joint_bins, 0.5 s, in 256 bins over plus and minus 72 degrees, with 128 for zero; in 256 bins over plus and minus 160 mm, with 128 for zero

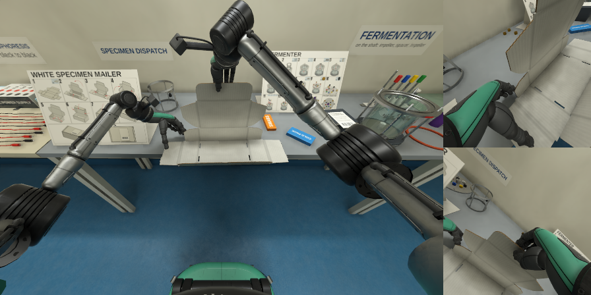R joints 76 11 -49 91 27 -94 43, 602 9 1072, 16 0 -99, 98 12 16, 0, tips 16 55 120, 21 67 125, 4 66 124, -12 65 121, -27 66 109. L joints 51 35 -31 77 69 -78 3, 580 188 875, -31 -30 -90, -90 41 18, 96, tips 15 12 123, 21 -106 124, 4 -106 125, -13 -107 122, -28 -102 104. Torso joints 245. Base. Head 0 40. Camera 137 0 1297, 68 0 -73, 0 -100 0

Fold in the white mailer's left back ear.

128 128 128 128 128 128 128 0 128 128 128 128 128 128 128 128 128 128 128 128 128 128 128 124 133 121 155 117 119 145 255 128 128 128 128 128 128 128 128 128 128 128 128 128 128 128 128 128 128 128 128 128
